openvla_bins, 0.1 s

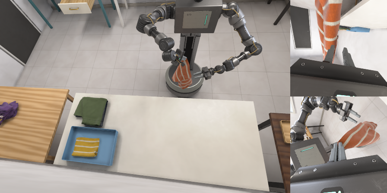R 302 -294 1246, 68 -10 73, -33 84 42, 2. L 449 -182 1455, -94 26 21, 11 83 -55, 27. Base. Camera 2270, -12 -42 -90

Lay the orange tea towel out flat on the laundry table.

128 128 128 128 128 128 0 126 128 128 128 128 128 63 128 128 128
